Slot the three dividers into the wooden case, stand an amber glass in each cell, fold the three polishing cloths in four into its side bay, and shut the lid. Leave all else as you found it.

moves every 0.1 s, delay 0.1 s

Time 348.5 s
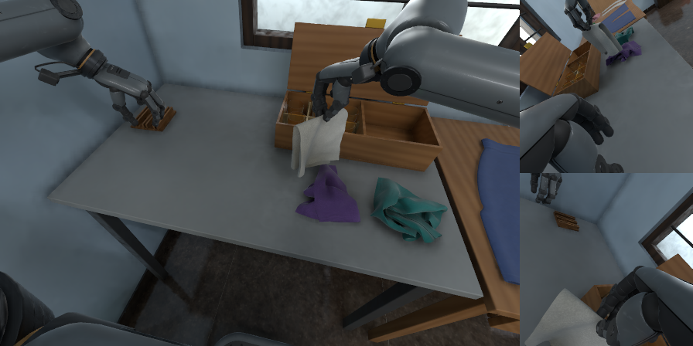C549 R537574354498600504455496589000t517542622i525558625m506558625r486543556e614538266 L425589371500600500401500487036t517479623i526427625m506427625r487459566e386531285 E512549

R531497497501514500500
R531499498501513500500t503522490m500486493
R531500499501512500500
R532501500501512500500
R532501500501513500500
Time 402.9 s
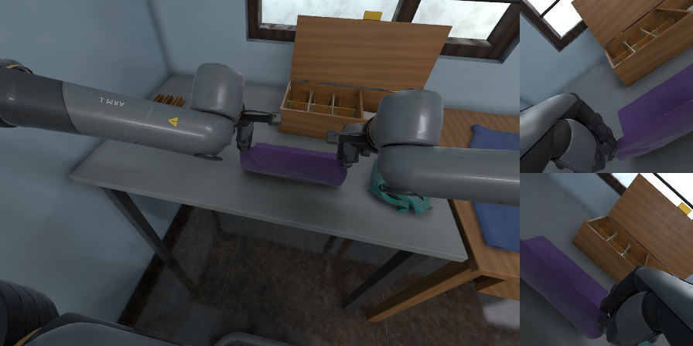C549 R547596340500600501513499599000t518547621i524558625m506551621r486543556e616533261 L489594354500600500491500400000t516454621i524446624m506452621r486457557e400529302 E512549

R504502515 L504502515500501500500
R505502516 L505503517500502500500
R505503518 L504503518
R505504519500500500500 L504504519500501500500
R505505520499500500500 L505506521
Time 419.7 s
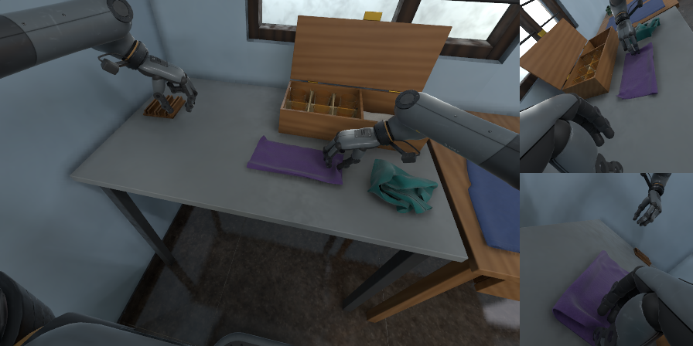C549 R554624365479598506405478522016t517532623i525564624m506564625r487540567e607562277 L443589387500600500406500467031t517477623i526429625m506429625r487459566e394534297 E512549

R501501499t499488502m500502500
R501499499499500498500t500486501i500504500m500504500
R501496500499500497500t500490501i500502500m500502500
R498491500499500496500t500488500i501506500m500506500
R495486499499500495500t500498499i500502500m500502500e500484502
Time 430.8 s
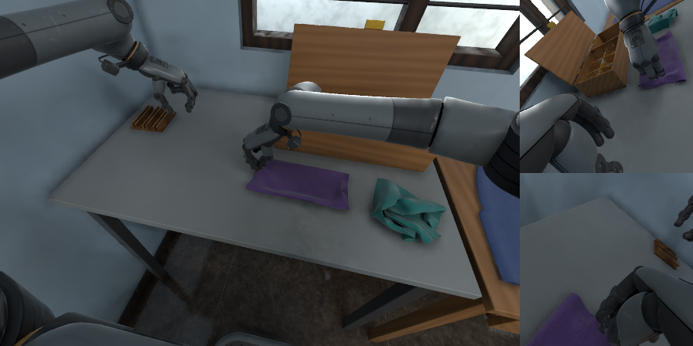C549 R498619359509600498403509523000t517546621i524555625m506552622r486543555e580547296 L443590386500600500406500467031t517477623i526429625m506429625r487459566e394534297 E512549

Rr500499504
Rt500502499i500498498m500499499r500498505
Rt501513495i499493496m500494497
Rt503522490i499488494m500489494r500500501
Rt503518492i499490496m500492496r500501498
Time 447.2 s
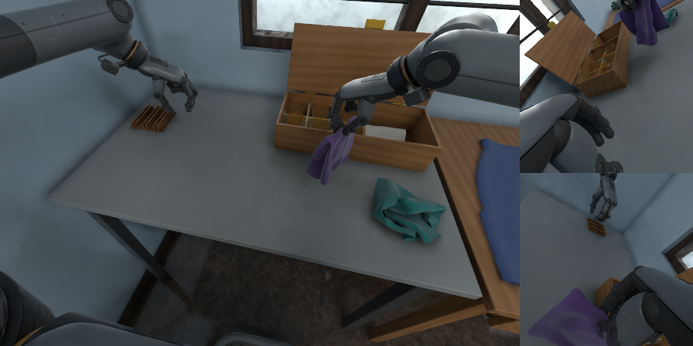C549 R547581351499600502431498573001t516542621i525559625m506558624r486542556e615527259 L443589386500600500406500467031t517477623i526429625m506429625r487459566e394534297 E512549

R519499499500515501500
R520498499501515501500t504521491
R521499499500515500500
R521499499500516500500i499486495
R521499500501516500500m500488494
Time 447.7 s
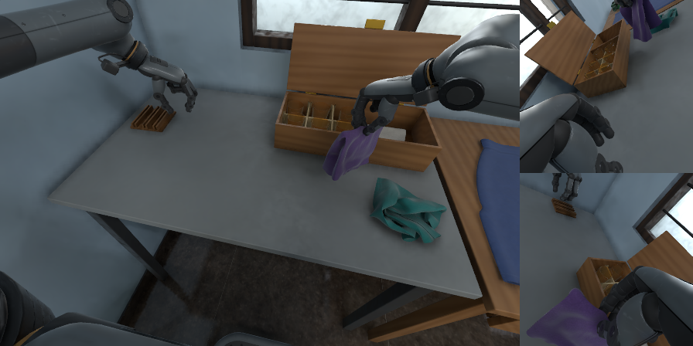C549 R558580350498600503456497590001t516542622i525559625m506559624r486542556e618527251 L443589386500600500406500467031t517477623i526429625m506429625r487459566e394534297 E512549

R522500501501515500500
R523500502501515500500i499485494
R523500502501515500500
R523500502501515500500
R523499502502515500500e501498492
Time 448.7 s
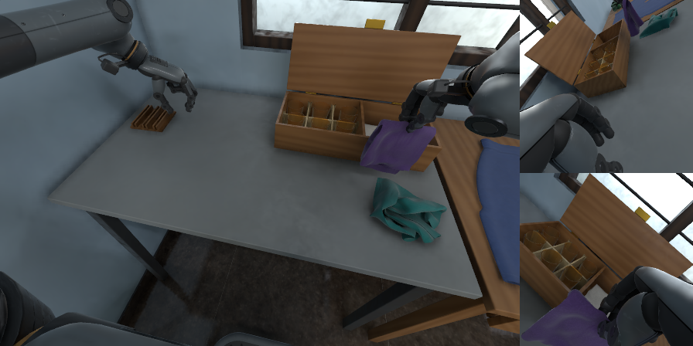C549 R583580354501600508512492599001t515542622i525559625m506559624r486542556e621528243 L443589386500600500406500467031t517477623i526429625m506429625r487459566e394534297 E512549

R518503511501507500500
R516504512501506500500
R514504513501505500500
R511505515501503499500
R508505516
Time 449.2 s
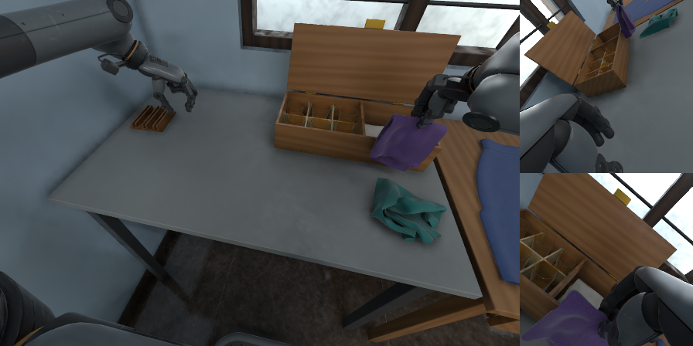C549 R592582361502600509522490597001t515542622i525559625m506559624r486542556e620529248 L443589386500600500406500467031t517477623i526429625m506429625r487459566e394534297 E512549

R506506515501501500500
R505506515
R504506516501500500500
R504505516502500499500e496501512
R504506515
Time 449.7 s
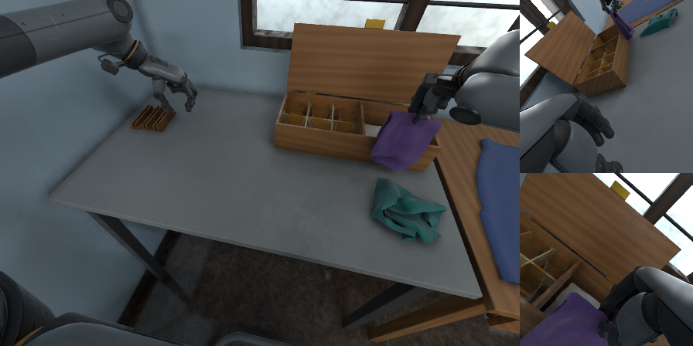C549 R595586370503599511523489597001t515542622i525559625m506559624r486542556e618531255 L443589386500600500406500467031t517477623i526429625m506429625r487459566e394534297 E512549

R503507514
R503509512501500500500
R503509512
R503510511502500500500
R502510510
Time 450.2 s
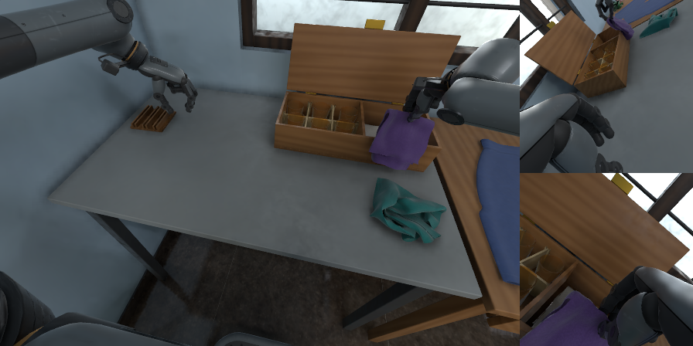C549 R596591377503599513523487597000t515542622i525559625m506559624r486542556e617534260 L443589386500600500406500467031t517477623i526429625m506429625r487459566e394534297 E512549

R502509508
R502508507501500499500
R502506506
R501504505501500500500
R500502503
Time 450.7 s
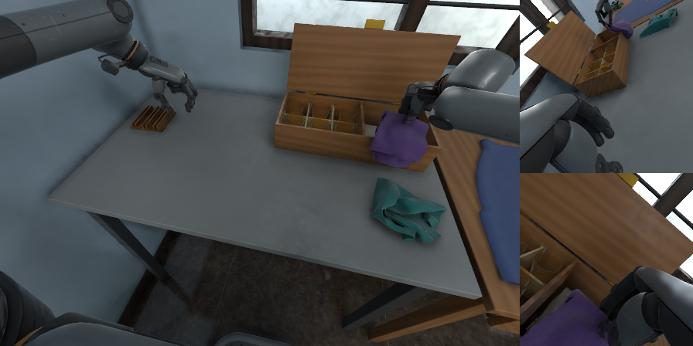C549 R597595381504599514522486596000t515542622i525559625m506559624r486542556e615536264 L443589386500600500406500467031t517477623i526429625m506429625r487459566e394534297 E512549

hold
hold
hold
hold
hold
R501504503
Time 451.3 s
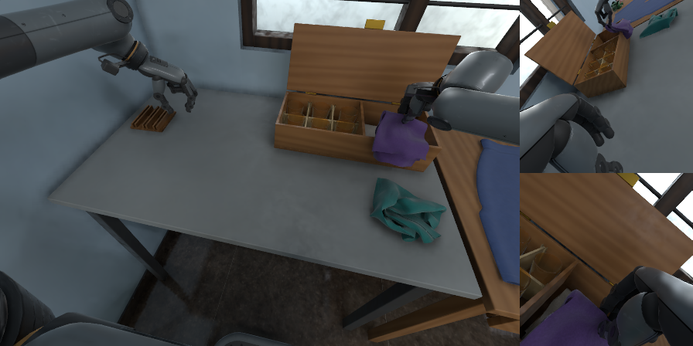C549 R597595381503599514522485596000t515542622i525559625m506559624r486542556e615537264 L443589386500600500406500467031t517477623i526429625m506429625r487459566e394534297 E512549

R502507506501500500500
R502509508
R502510509502500500500
R502511510
R502512510501500499500
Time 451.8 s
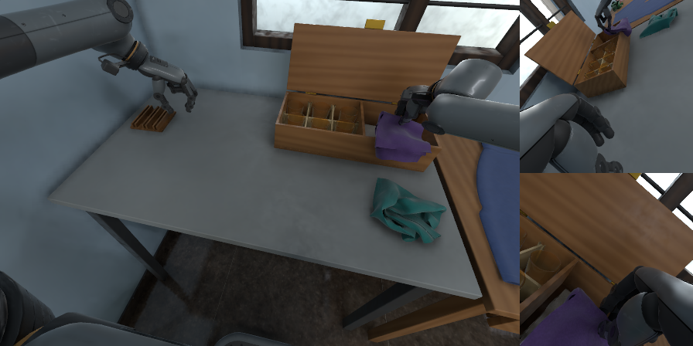C549 R599600386503599516522483596000t515542622i525559625m506559624r486542556e614540267 L443589386500600500406500467031t517477623i526429625m506429625r487459566e394534297 E512549

R502512510502500499500
R502512511e494505510
R503511511502500500500
R502511510502500500500
R503512510502500499500
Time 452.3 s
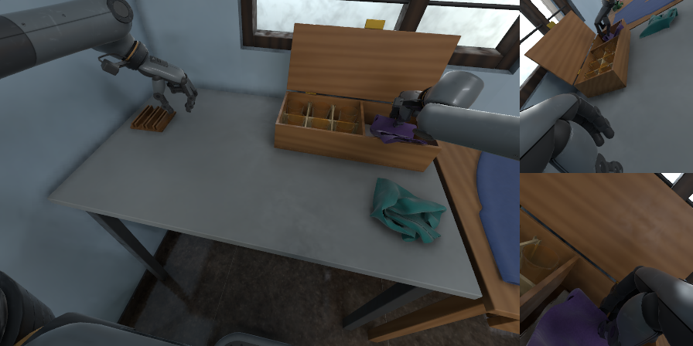C549 R600607392504598519522481596000t515542622i525559625m506559624r486542556e611544272 L443589386500600500406500467031t517477623i526429625m506429625r487459566e394534297 E512549

R503511510502500499500
R502510510502500500500
R502509510
R502507509
R502507509
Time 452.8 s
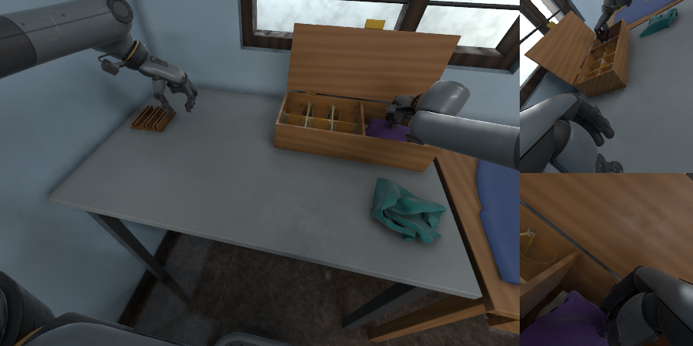C549 R601612397505598521522478595000t515542622i525559625m506559624r486542556e608549277 L443589386500600500406500467031t517477623i526429625m506429625r487459566e394534297 E512549

R502507508
R502506508
R502504507
R501503506
R502502504
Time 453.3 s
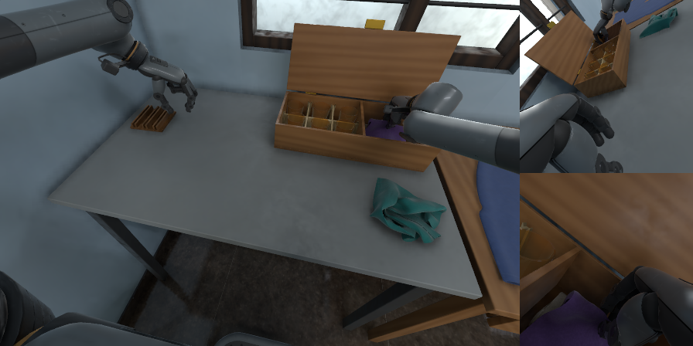C549 R602615401505598521522478595000t515542622i525559625m506559624r486542556e604551280 L443589386500600500406500467031t517477623i526429625m506429625r487459566e394534297 E512549

R501501503
hold
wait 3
Rt505519492i499487495m500489495r500500501
Rt504510497i499492497m500493497r500499504
Rt502494501i500501500m500501500r500499505
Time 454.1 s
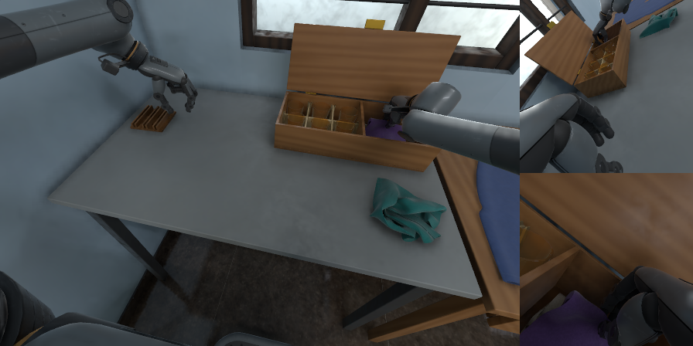C549 R602615402505598521522478595001t515542622i525559625m506559624r487542558e603552281 L443589386500600500406500467031t517477623i526429625m506429625r487459566e394534297 E512549

Rt502490502i500504500m500503500r500497507
R500499499t502488501i500505500m500505500r500498507
R500497498t501488501i501508500m500508500r500499505
R500492498499500500500t500493500i500505500m500505500
R500485499m500505500r500501501
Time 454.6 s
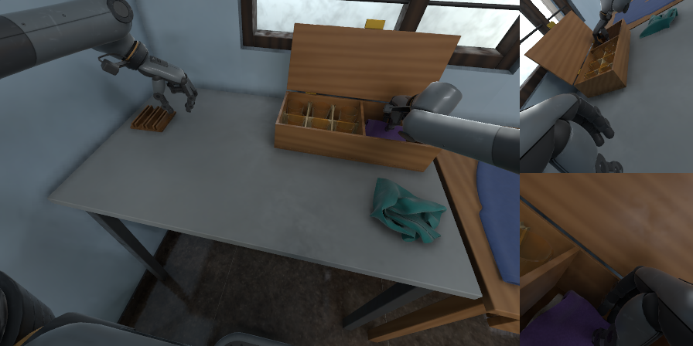C549 R602614402505598521522479595021t517527624i525566625m506564624r487540566e604551281 L443589386500600500406500467031t517477623i526429625m506429625r487459566e394534297 E512549

R499480501498500501500m500504501
R499480501497500501500m500501500
R500477498496499500500t500499500i500501500m500501500e498483500
R499472493494497501500e500480497
R498468489493495501500t500498500i500503500m500502500e501478496
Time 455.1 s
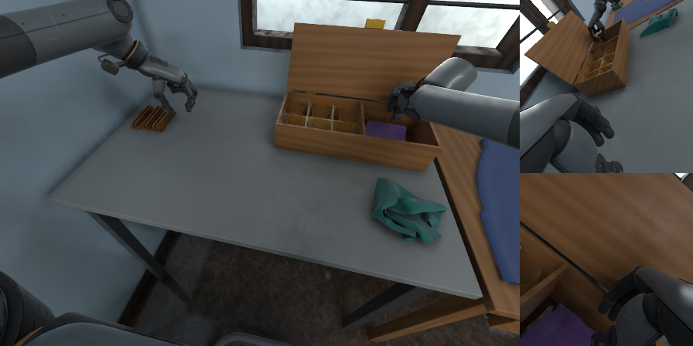C549 R602601400503599514520485597025t517526623i525567625m506568624r487540567e604543280 L443589386500600500406500467031t517477623i526429625m506429625r487459566e394534297 E512549

R497466488492494501500
R496468486493494501500t500498500m500502500
R492472483494493501500i500501500
R491476481495494500500t500498500i500501500
R491479481497495500500
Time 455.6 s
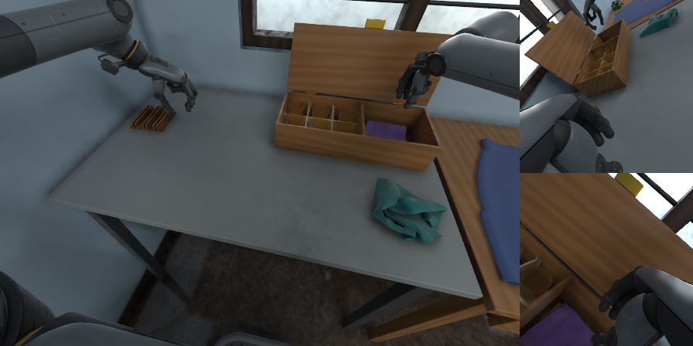C549 R599585391501600503509497600030t517524623i526570625m506570624r487540567e606533276 L443589386500600500406500467031t517477623i526429625m506429625r487459566e394534297 E512549

R492484484498495501500
R494488489498496501500
R497494494498498500500
R499498498
hold
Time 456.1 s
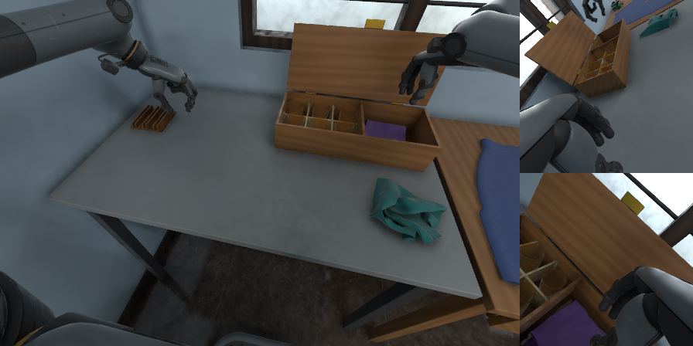C549 R596580386500600500503500600031t517523623i526570625m506570624r487540567e608531272 L443589386500600500406500467031t517477623i526429625m506429625r487459566e394534297 E512549

hold
hold
B496500500
B483500500
B468500500
B459500501
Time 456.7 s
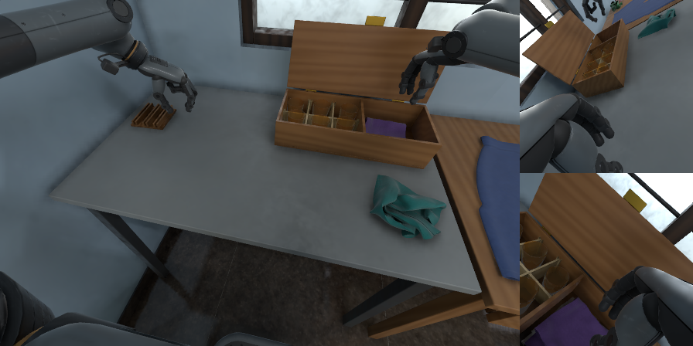C549 R596581385500600499503501600031t517523623i526570625m506570624r487540567e608531269 L443590386500600499406500467031t517477623i526429625m506429625r487459566e393534294 E512549

B460500501
R499495494 B470500501
B486500501
hold
hold
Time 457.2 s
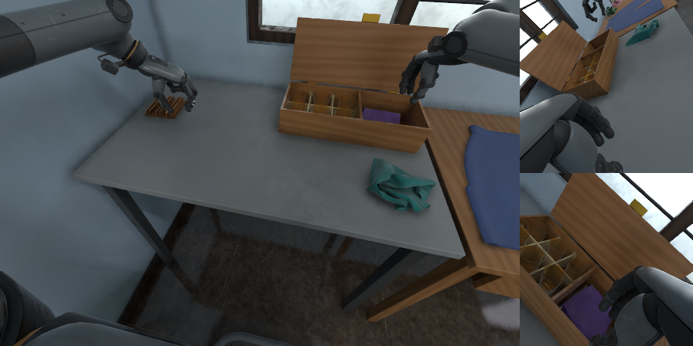C549 R596579386500600500503500600031t517523623i526570625m506570624r487540567e609531272 L443589387500600500406501467031t517477623i526429625m506429625r487459566e394534297 E512549

hold
hold
hold
hold
hold
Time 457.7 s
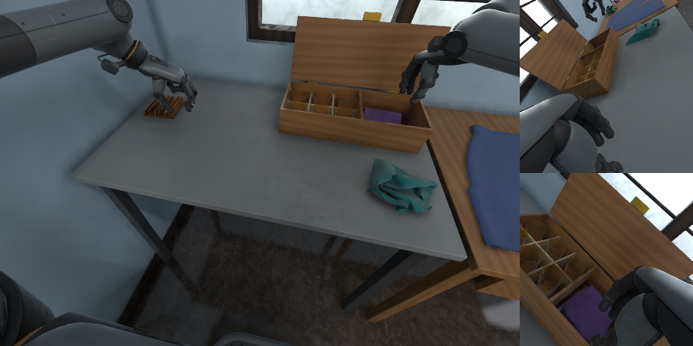C549 R596579386500600500503500600031t517523623i526570625m506570624r487540567e608531272 L443589387500600500406500467031t517477623i526429625m506429625r487459566e394534297 E512549

R498503494500498500500 L504499496499497499500
R495504486500495500500 L507496489497493498500t500501500i500499500m500499500
R493505482500493500500 L509494486496490498500
R492507481500491500500 L512495486495488497500t500502500i500498500m500498500
R492509480500490500500 L512496486494487496500i500499500m500499500
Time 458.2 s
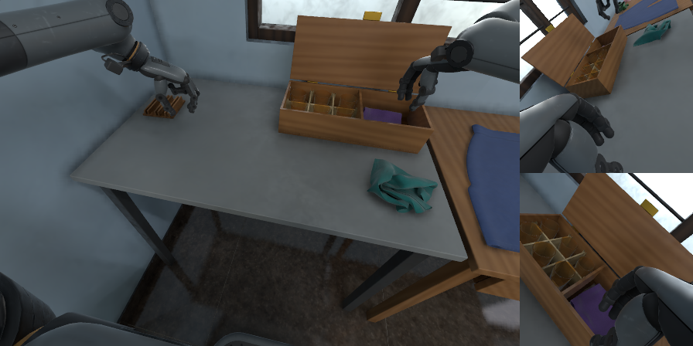C549 R593582379501600500493500600031t517523623i526570625m506570624r487540567e613531266 L447587381504600495411501454033t517478623i526428625m506428625r487459566e391532293 E512549

R492509479500490501500 L512495485494487497500t500502500i500499500m500499500
R492510479500490501500 L514494485494487497500
R493511481499490500500 L515494486494487496500i500499500m500499500
R495515486499491500500 L516494490494488495500
R497520490500492500500 L518494495494488494500
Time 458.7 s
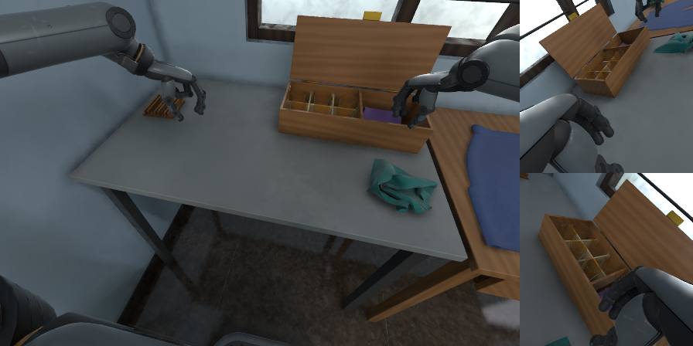C549 R589589369500600500474500597031t517523623i526570625m506570624r487540567e617533259 L455584374514598485425501434036t517479623i526427625m506427625r487459566e388530288 E512549

R500523494500492500500e502504498 L521493499493489493500
R502525497500492501500 L523492501493490492500
R502526500500492501500 L523492502494490492500
R503527500500493500500 L522492503494489492500
R503524500500494500500 L520493504494490493500
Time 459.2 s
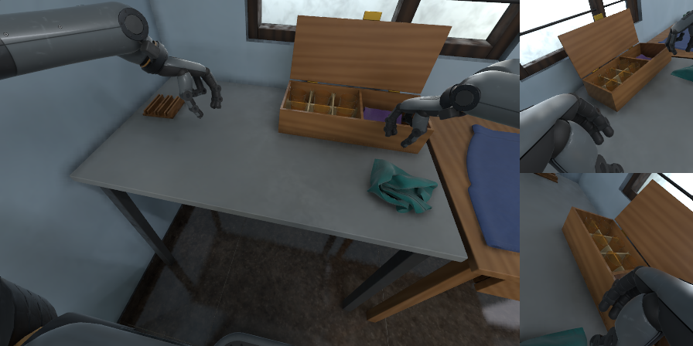C549 R590603367500600500460500592031t517523623i526570625m506570624r487540567e618537259 L468580374532592478441501419036t517479623i526427625m506427625r487459566e390529290 E512549

R502521500500494500500 L518494503495492494500e505496505
R502517500500495500500 L514494502497494495500
R502513500500497500500 L511496501498496496500
R501506500 L506498500
hold
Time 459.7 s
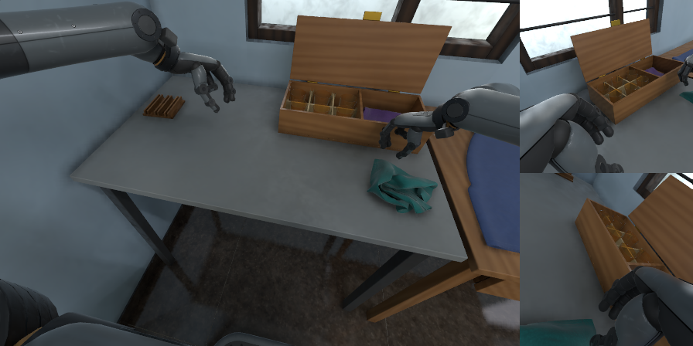C549 R591611367500600500453500588031t517523623i526570625m506570624r487540567e618541261 L475577375541588476449500414036t517479623i526427625m506427625r487459566e392528292 E512549

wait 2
R500500500
R500501500
R500505499
R501509498
R501514497
